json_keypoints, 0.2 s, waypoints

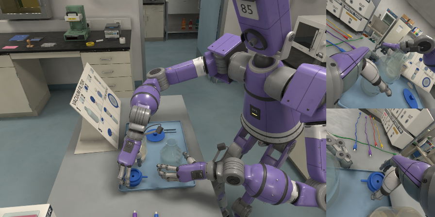R 601 -99 48, -1 0 -100, 87 50 0, 83, tips 15 -2 124, 24 96 125, 6 96 125, -10 40 66. L 465 -30 93, 0 -94 -34, -100 0 0, 96, tips 15 12 123, 21 -106 124, 4 -106 125, -13 -107 122. Base. Camera 819 422 712, -47 -69 -56, -82 57 0
{"right": {"points": [602.0, -98.7, 167.8, 556.6, -124.4, 48.0, 646.2, -72.7, 47.6], "thumb": [15.1, -2.1, 124.5], "index": [23.8, 96.2, 125.5], "middle": [6.0, 96.2, 125.3], "ring": [-10.1, 40.2, 65.9]}, "left": {"points": [464.9, 82.3, 133.9, 407.3, -30.7, 92.9, 523.3, -30.3, 92.8], "thumb": [15.1, 12.0, 123.1], "index": [21.1, -105.7, 124.2], "middle": [4.0, -106.2, 125.3], "ring": [-12.5, -106.9, 121.6]}, "base": [0.0, 0.0, 0.000]}

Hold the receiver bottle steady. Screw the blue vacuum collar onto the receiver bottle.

{"right": {"points": [601.8, -98.7, 154.8, 556.7, -124.4, 34.9, 646.2, -72.8, 34.7], "thumb": [15.2, -2.4, 124.4], "index": [23.7, 95.9, 125.5], "middle": [6.0, 95.9, 125.3], "ring": [-10.1, 40.2, 66.0]}, "left": {"points": [464.4, 69.4, 133.9, 407.0, -43.6, 92.8, 523.0, -43.0, 92.8]}, "base": [-0.1, 0.1, 0.000]}
